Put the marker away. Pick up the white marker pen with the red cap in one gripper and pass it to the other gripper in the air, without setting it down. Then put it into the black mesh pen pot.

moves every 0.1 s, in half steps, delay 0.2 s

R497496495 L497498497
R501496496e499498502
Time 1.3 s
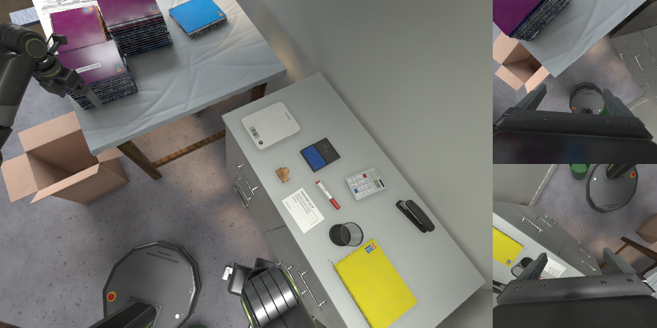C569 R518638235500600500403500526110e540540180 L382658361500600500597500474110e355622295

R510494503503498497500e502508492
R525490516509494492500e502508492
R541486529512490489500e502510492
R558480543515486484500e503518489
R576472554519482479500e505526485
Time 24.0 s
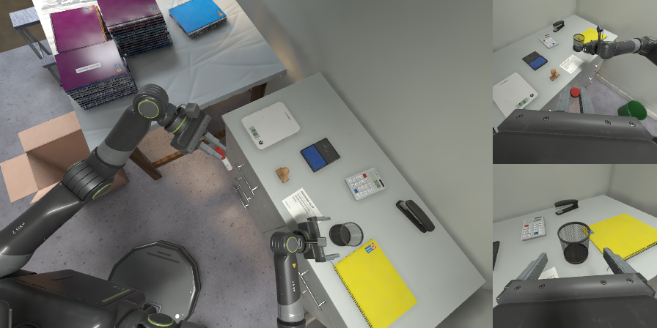C569 R593694259589545511513499401110e543677180 L496643312572563470462500408017e407649293

R511504499
R523510501
R539518501502500499500
R549524502
R553526503
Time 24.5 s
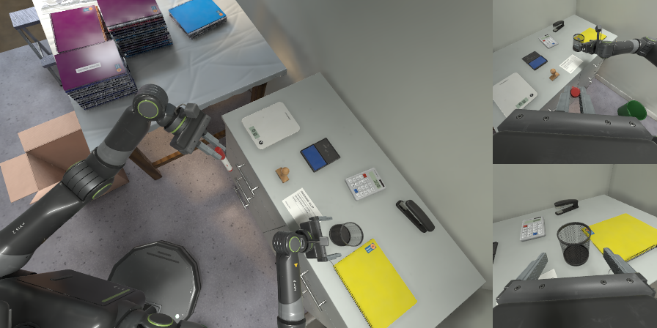C569 R597696260589545511513499401110e543680181 L496643312572563470462500408017e407649293

R551524505
R543520503
R533516502
R521508500
R513502500
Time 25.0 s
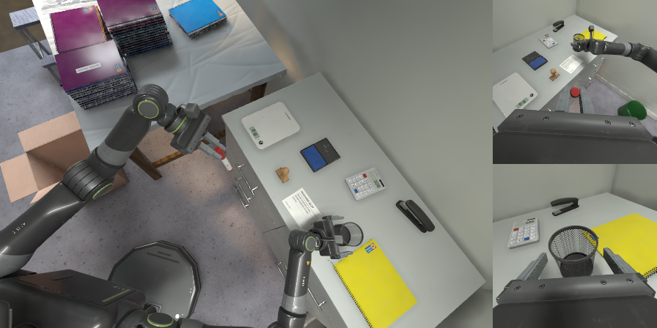C569 R611703262589545511512500401110e542688186 L496643313572563470462500408017e407649293

R504500499
hold
hold
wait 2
R497496497
R497496495
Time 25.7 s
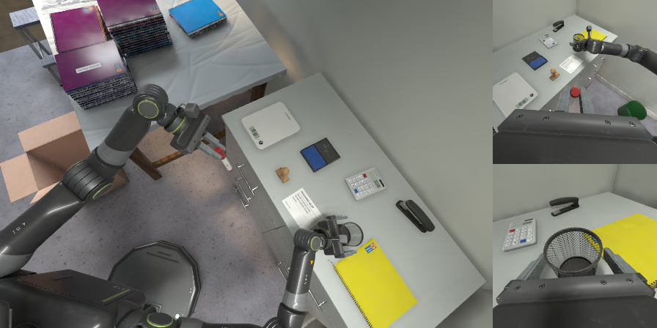C569 R614705262589544511513500401110e542689186 L496643312572563470462500408017e407649293

hold
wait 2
R498496499500500500463
hold
R497498497
R497498497
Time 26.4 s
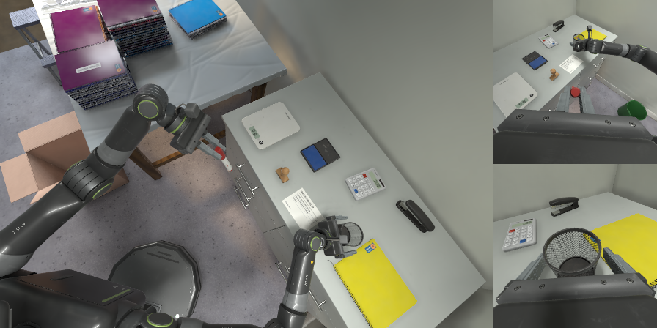C569 R614704262589544511513500401110e542689186 L496643312572563470462500408017e407649293

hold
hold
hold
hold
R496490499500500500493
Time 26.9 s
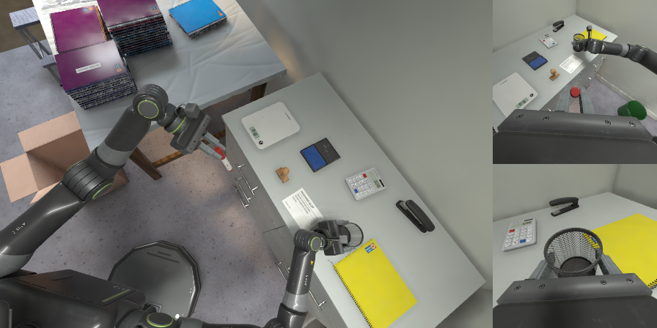C569 R614704262589544511513500401079e542689186 L496643312572563470462500408017e407649293

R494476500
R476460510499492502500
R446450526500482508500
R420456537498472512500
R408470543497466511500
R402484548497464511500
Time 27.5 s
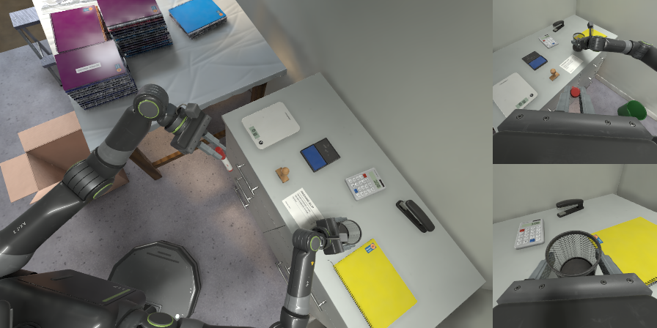C569 R606696266586548519522500402080e544679183 L496643312572563470462500408017e407649293

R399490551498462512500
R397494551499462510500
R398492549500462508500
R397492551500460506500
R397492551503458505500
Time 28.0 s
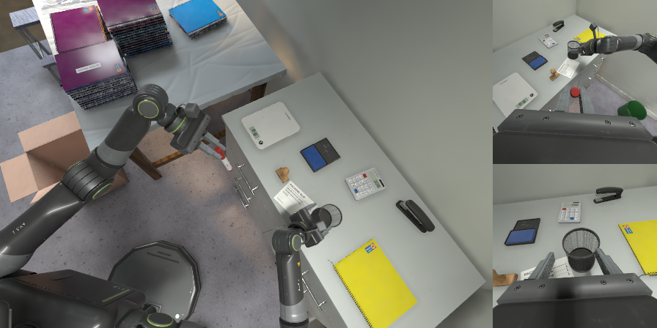C569 R578693279569556545554501416080e544674183 L496643312572563470462500408017e407649293

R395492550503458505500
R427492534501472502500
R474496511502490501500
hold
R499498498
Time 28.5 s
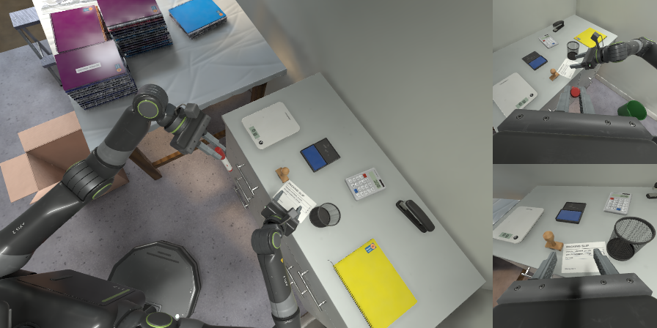C569 R555691291550558565577504437072e544679187 L496643313572563470462500408017e407649293

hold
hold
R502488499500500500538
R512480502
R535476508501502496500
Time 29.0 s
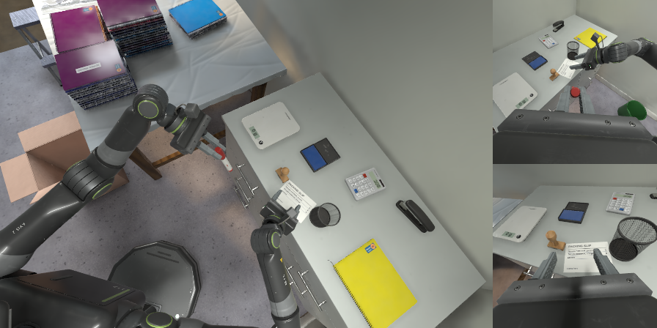C569 R555691291549558565578505437072e544678187 L496643312572563470462500408017e407649293

R559476513503504497500
R573480516503506497500
R577484515502506494500
R578488513504506495500
R577490508504506495500
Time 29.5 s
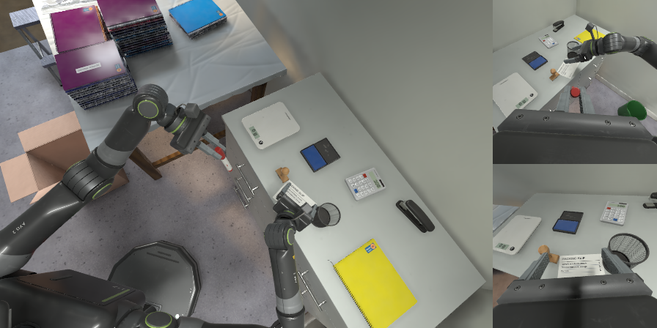C569 R570686295553556564576504435110e544679191 L496643313572563470462500408017e407649293

R578490498504508493500
R574490483505510491500
R557492457505512489500
R536498436505512489500
R515522438505510491500
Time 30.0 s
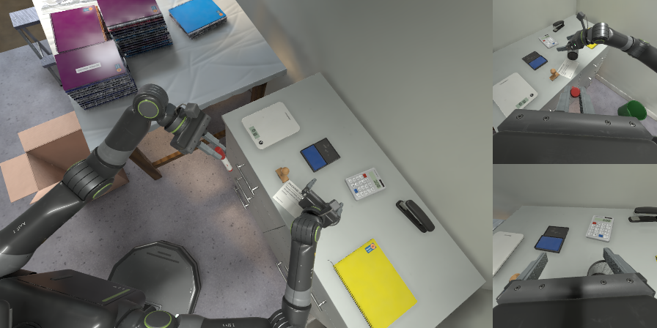C569 R592684294560550562571502429110e545677190 L496643313572563470462500408017e407649293

R498548449504508493500
R495564467
R496562480
R497554489
R495542494
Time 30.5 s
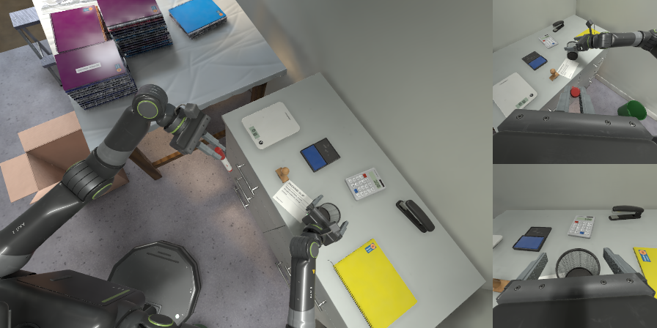C569 R595696282568544559566500425110e543672177 L496643312572563470462500408017e407649293

R497526497
R497512497
R497504497
hold
hold
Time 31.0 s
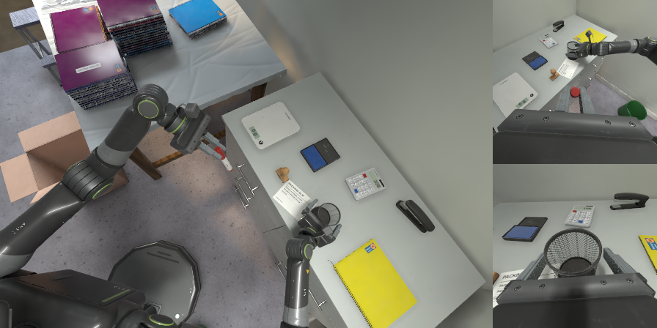C569 R595705281567545559566500425110e542679177 L496643312572563470462500408017e407649293

hold
R499496498501500498460
R499496498501500498460
R497498497500500500460
hold
R497496497500500500469
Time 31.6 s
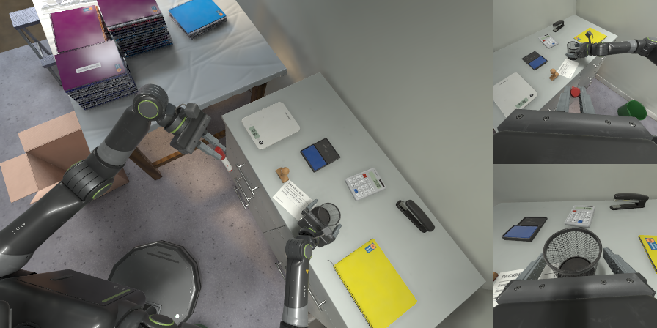C569 R595705281568544559566500425104e542679177 L496643312572563470462500408017e407649293

hold
hold
hold
R498490499
R498482499
R497468497
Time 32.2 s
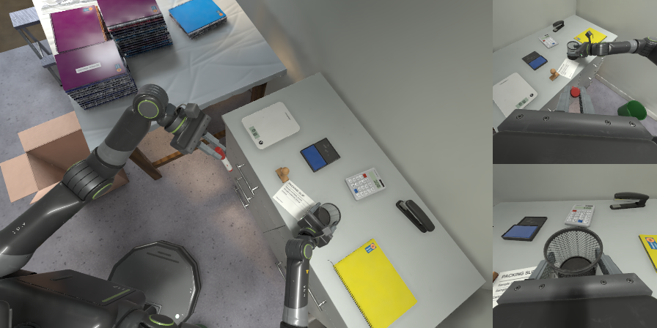C569 R595704281568544559566500425079e542679177 L496643312572563470462500408017e407649293

R497450497
R497450497
R497462497
R497476497
hold
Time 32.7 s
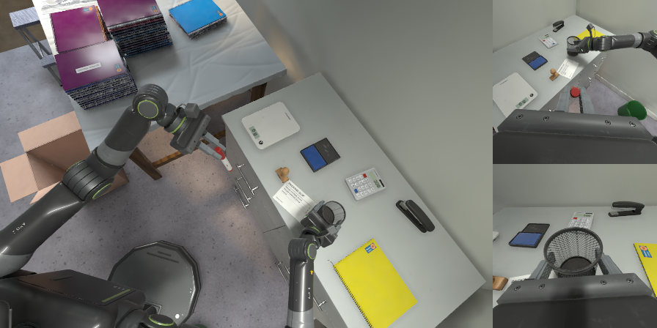C569 R595694281568544559566500425079e544669177 L496643312572563470462500408017e407649293

hold
hold
R483496501500498500500
R464494508499494502500
R438492519498490506500
R417492527498484508500
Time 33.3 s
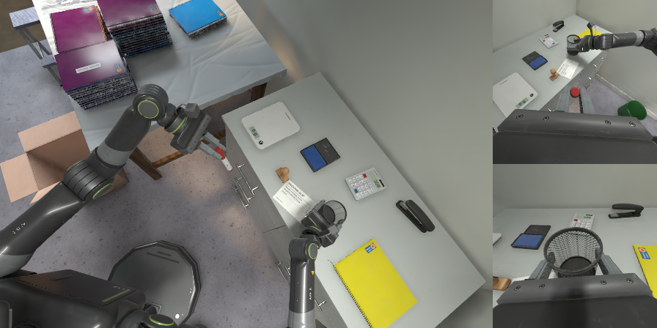C569 R593694282567545560567500425079e544667177 L496643312572563470462500408017e407649293

R404492534498480508500
R400492535498476508500
R400492535500474508500
R400490535500474506500
R397490536501474504500
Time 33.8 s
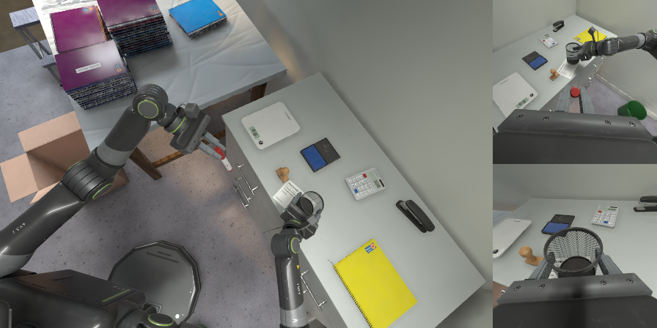C569 R569692291552550569579503438079e544672180 L496643313572563470462500408017e407649293

R397490536501472502500
R397490536502470501500
R397490536502468499500
R397490536503468497500
R398490534503468497500
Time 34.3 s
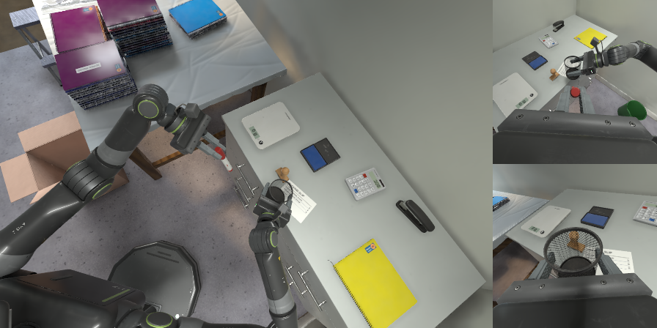C569 R541690301530551580592506462079e542689192 L496643312572563470462500408017e407649293

R400490535506468495500
R404490534506470493500
R419490528506474493500
R434490520506478495500
R455494511505484497500
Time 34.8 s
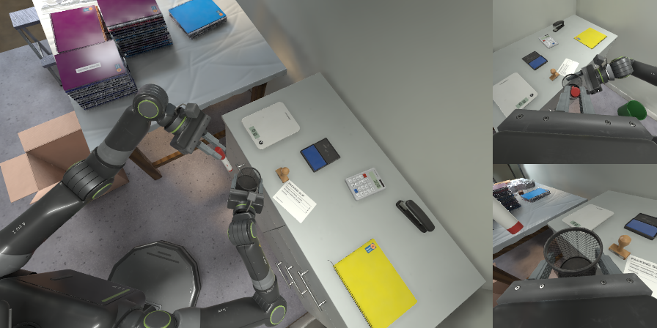C569 R514688311507547588600502491079e533707211 L496643313572563470462500408017e407649293

R473496507502490499500
R487496502
hold
hold
L499514496
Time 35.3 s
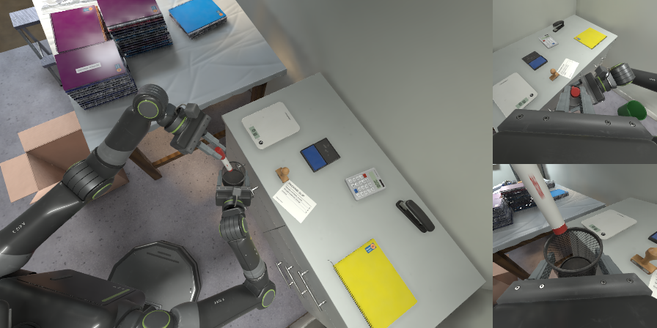C569 R505687313499544590600500501079e529711215 L496643312572563470462500408017e407649293

L504534493
L511556491
R496498499501500498500 L516570490
L516574490
L516570490
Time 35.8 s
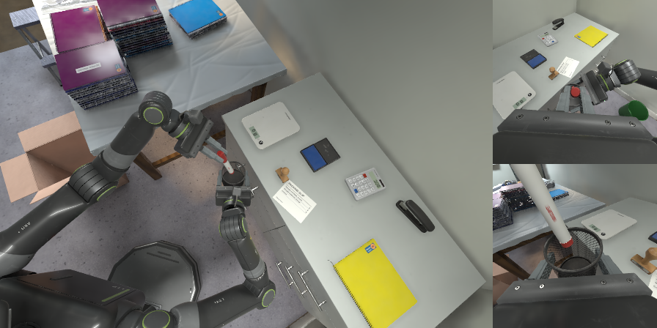C569 R505687313499544590600500501079e529711216 L499652311572563470462500408017e409659292

L511560491
L509548490
L504532493
L501518496
hold
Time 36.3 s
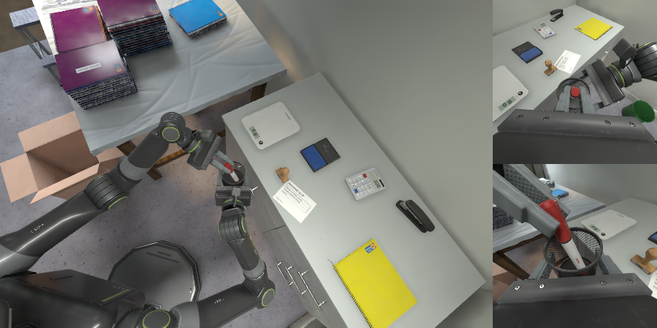C569 R505687313499544590600500501079e529712216 L503669310572562470462500408017e411671288

L497500497
hold
hold
L497498497500500500524
hold
hold
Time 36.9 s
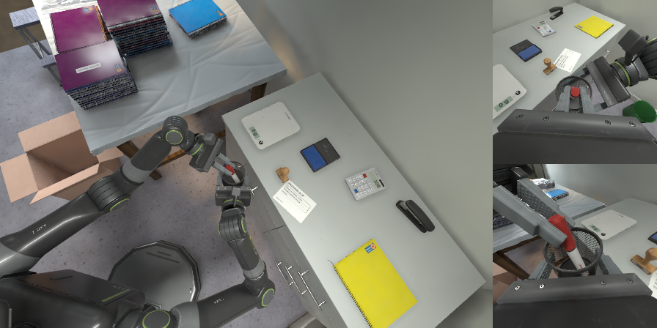C569 R505687313499544590600500501079e529712216 L504671310572563470462500408017e411671288

hold
hold
hold
L492492500
L487478502
L477458506
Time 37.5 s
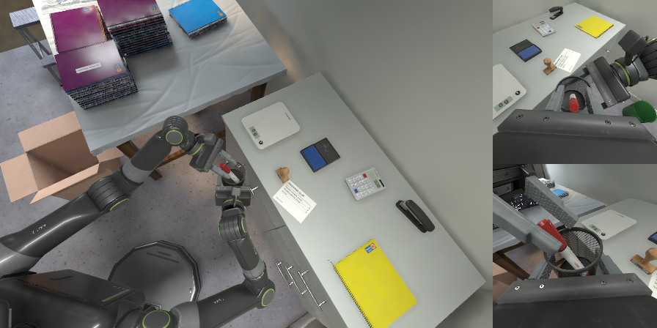C569 R505687313499544590600500501079e529712216 L504671310572563470462500408041e411671288

L465438512
R513498491498506501500 L458426515
R542502479494518505500 L456426516
R569506466492528506500 L461436511
R585508459490536505500 L471454506
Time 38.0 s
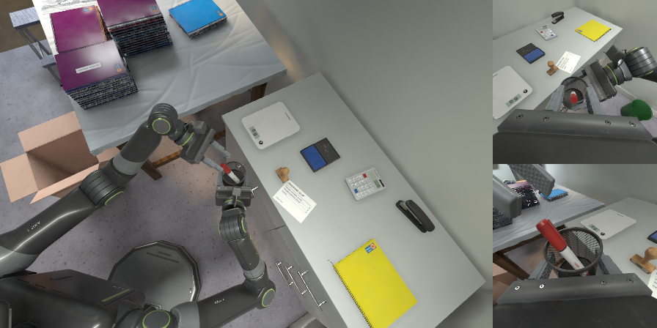C569 R508687312502545589600501497079e532709212 L496656313572563470462500408041e407662294

R593506455491540503500 L479472502
R595506455491540503500 L484482504
R593508455493540504500 L489488501
R593506453493542502500
R594506451493542502500
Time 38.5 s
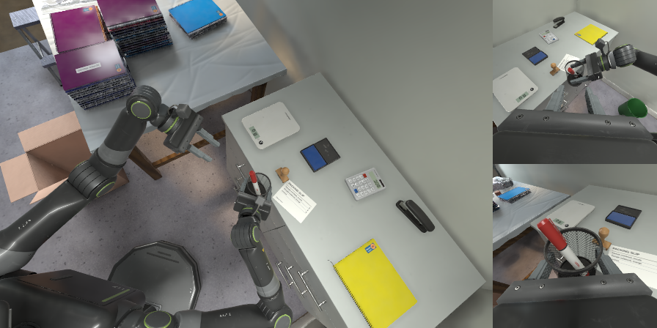C569 R533690302529554579593504463079e541693196 L490647315572563470462500408041e404657296

R592506452496542501500
R592506452496542499500
R592504450496540499500
R592504450497540497500
R590504450499542496500
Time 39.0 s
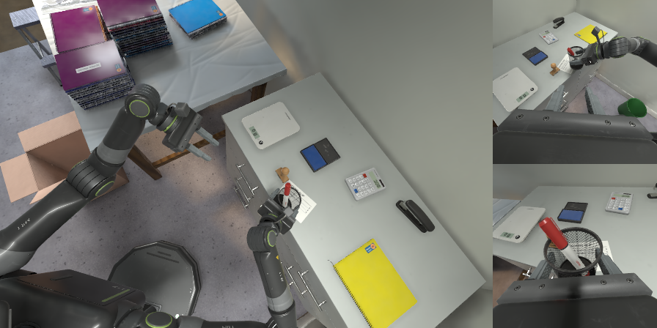C569 R559693289556558559571503429079e544682188 L490647315572563470462500408041e404657296

R590504450499542496500
R590504450500540494500
R588504449500540492500
R588504449501540490500
R586506451501538490500
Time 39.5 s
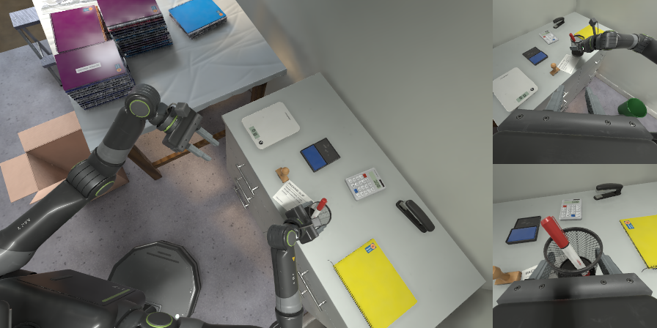C569 R586695276577555532538500408079e543682187 L490647315572563470462500408041e404657296

R578510455502536488500
R568514460502530488500
R554520466501524490500
R539524476502518492500
R523526486502512494500
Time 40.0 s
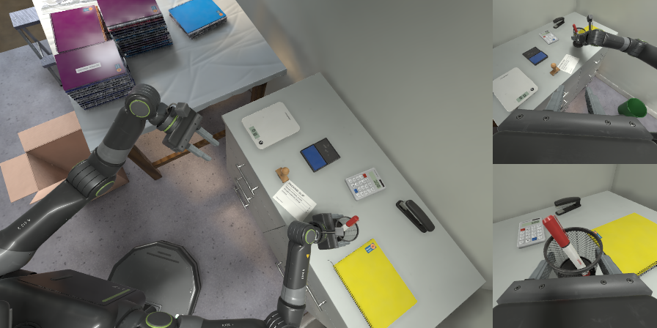C569 R609698264588547505506499400079e542690192 L490647315572563470462500408041e404657296

R508522494
R499516498
R497508497500500500500
hold
hold
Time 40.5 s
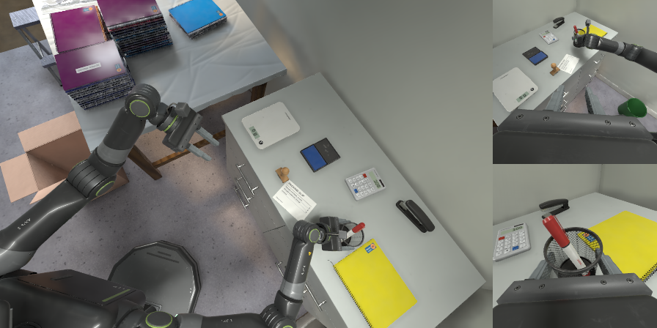C569 R614705261590544499498500400079e540694194 L490647315572563470462500408041e404657296

R498498499
hold
R498498499500500500531
hold
hold
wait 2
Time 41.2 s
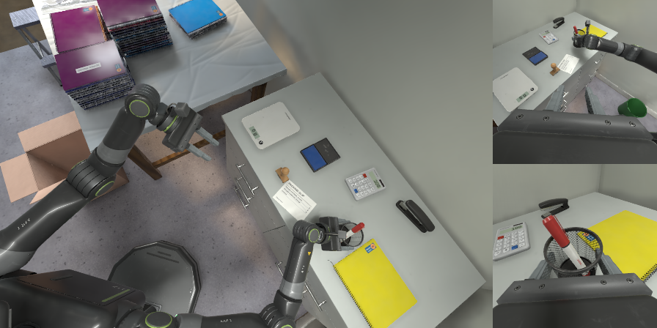C569 R614705261590544498498500400089e540695194 L490647315572563470462500408041e404657296

hold
hold
hold
R488492498
R473484498
R450470500
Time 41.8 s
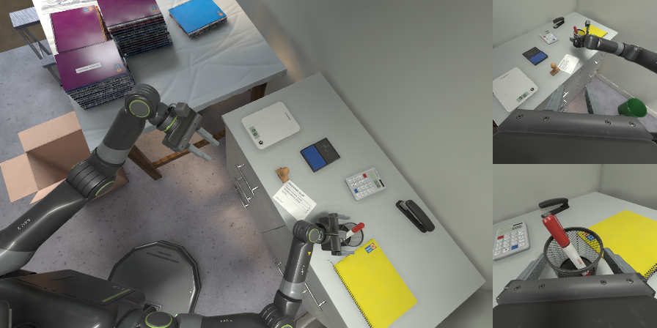C569 R613705261590544498498500400110e540694194 L490647315572563470462500408041e404657296

R423454500
R421452499
R440464499
R465480498
R486490498
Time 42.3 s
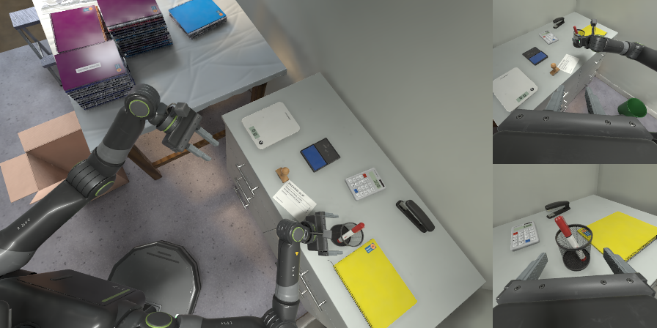C569 R596695262590544499499500400110e541691192 L490647315572563470462500408041e404657296

hold
hold
hold
R491502508499496504460
R484508520499490510460
R470516537497480518460
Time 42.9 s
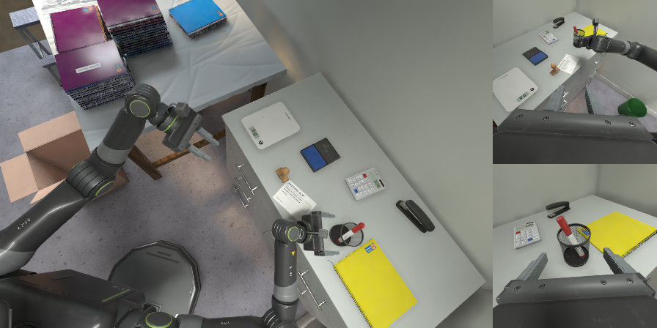C569 R595694262589545499499500400110e541691193 L490647315572563470462500408041e404657296

R460524551495472524500
R455528560494470527460
R452528563493468529460
R450528562493468529460
R451528560493468529460
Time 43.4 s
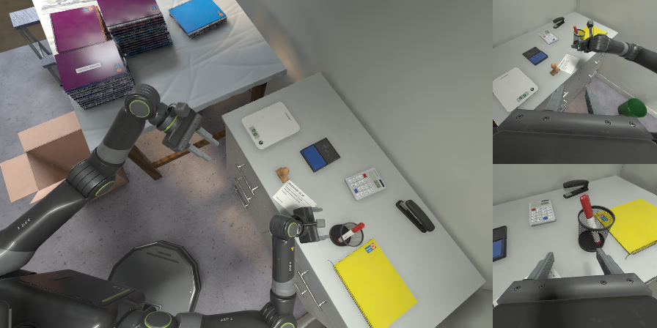C569 R585701275577562515521497402068e540694200 L490647315572563470462500408041e404657296

R455532553494470527467
R461534545496476522500
R472532529498484514500
R483530516500490508500
R493524504499496504500
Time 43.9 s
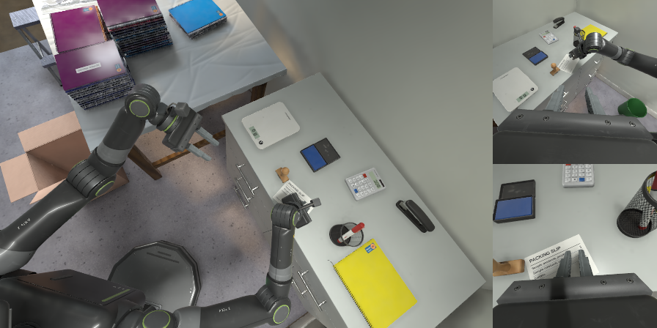C569 R574710290554580528547499412014e537699210 L490647315572563470462500408041e404657296

R496512499
R496504499
hold
hold
hold
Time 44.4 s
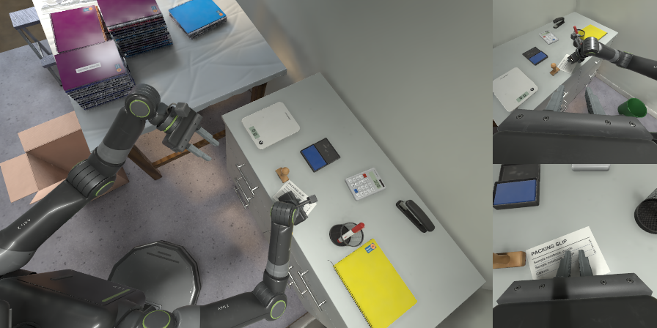C569 R572715291551581529550500413014e536702210 L490647315572563470462500408041e404657296

R499498498
R499504498
R499506498
R499508498
R499506496499502502500
R502506492499504502500
R509506484499510502500
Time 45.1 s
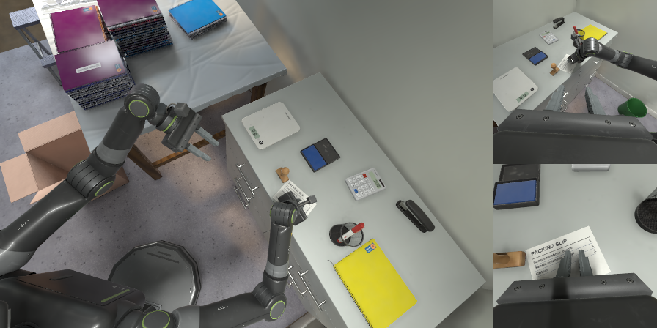C569 R572715291551581529549500413014e536702209 L490646315572563470462500408041e404657296

R513504477499514502500
R516506474498516501500
R519506472498518499500
R517504472498518499500
R517504472499516502500
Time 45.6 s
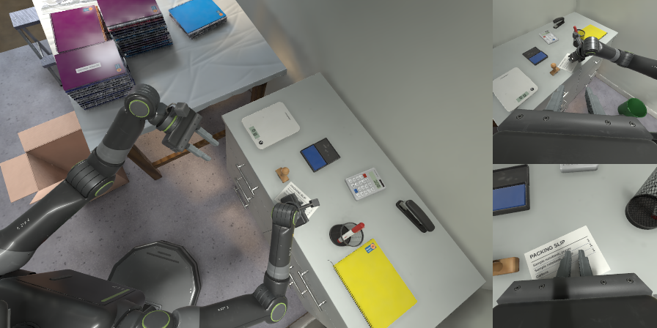C569 R575715287553581524540500408013e537701208 L490647315572563470462500408041e404657296

R516504475499514502500
R510504482500512500500
R506504487498508499500
hold
hold
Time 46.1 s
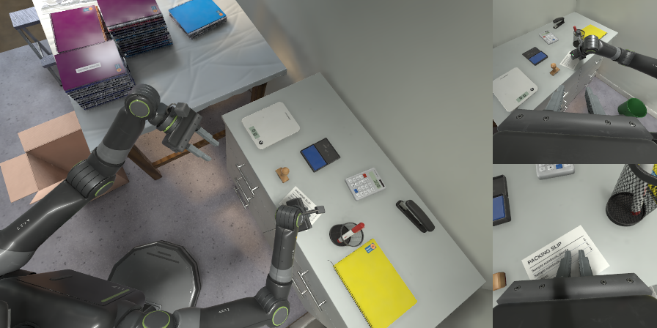C569 R579715282556581517528501404014e538699206 L490647315572563470462500408041e404657296

hold
R499486496500500500540
R496464499501498498540
R488426507506492487540
R478402512508484480540
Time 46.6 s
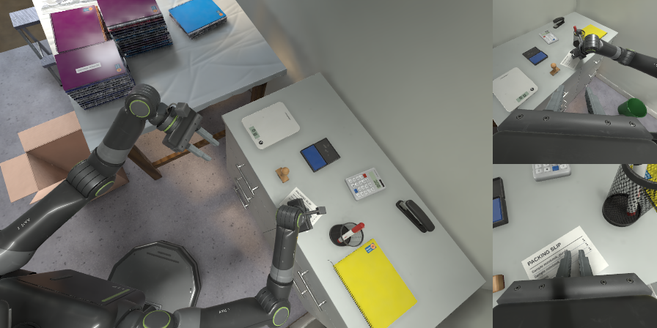C569 R580712282557581517528500404014e539697206 L490647315572563470462500408041e404657296

R475404513509480476540
R477422514509480476533
R484446510505486483500
R489466507503492489500
R493484502
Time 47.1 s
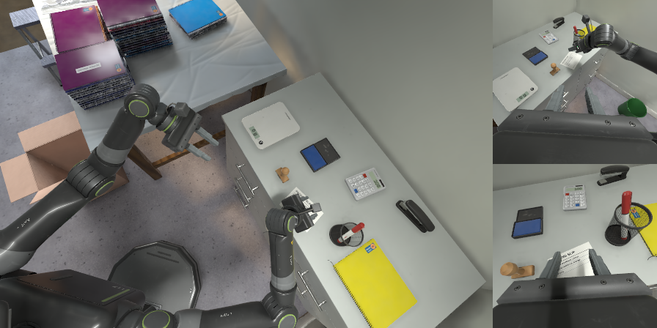C569 R574691285567567532543500410054e542689204 L490646315572563470462500408041e404657296

R496494499
hold
hold
hold
hold
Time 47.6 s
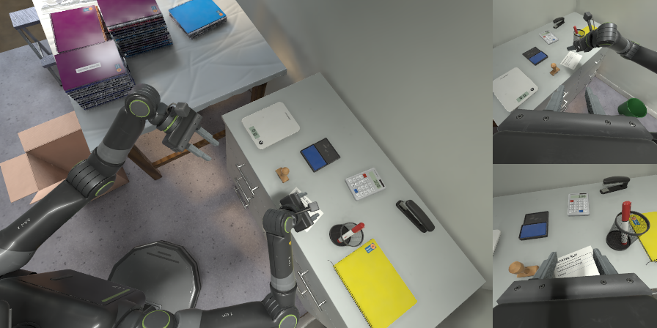C569 R574689286568565534544500410070e542689204 L490647315572563470462500408041e404657296

hold
hold
hold
hold
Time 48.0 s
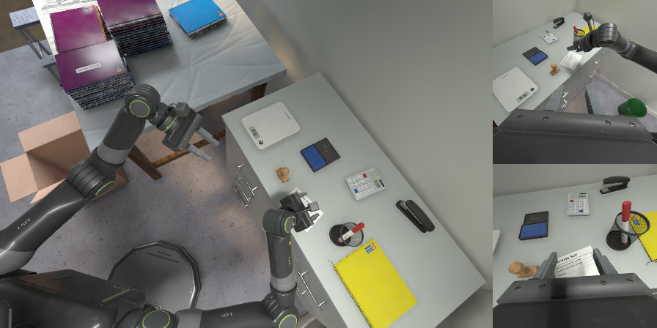C569 R574689286568565534544500410070e542689204 L490647315572563470462500408041e404657296

hold
hold
hold
hold
hold
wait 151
done
